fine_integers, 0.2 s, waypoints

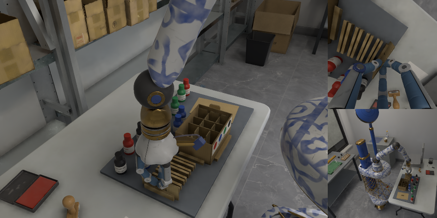R 407 274 624, 0 0 -100, -21 98 0, 1, tips 0 -9 147, 7 5 146, -6 5 147. Base. Camera 90 579 1147, 56 -59 -59, -73 -68 -3
40725,27364,62449,-3326,31232,27,144,0,-909,14716,717,525,14636,-637,516,14664,0,0,0

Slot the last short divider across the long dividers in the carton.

40728,27370,62485,-3325,31233,32,0,0,550,13932,-764,-479,13638,823,-578,13602,-8,-1,1
